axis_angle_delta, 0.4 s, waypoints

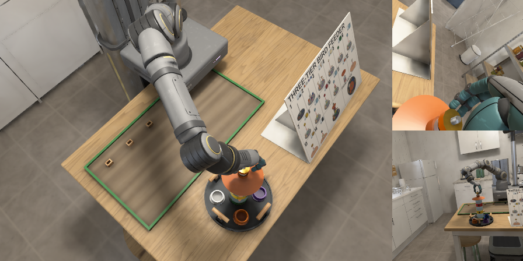R 527 -217 268, 0 0 -100, 59 81 0, 33, tips 12 17 104, 20 63 105, 5 62 105. Base. Camera 652 -477 1001, -35 32 -88, 76 64 -7

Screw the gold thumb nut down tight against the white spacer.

position: 0.0 0.0 0.0; rotation: -0.01 -0.02 1.00 1.6; gripper: 3.1; thumb: 0.0 0.2 0.0; index: 0.0 -0.2 0.0; middle: 0.1 -0.2 0.0
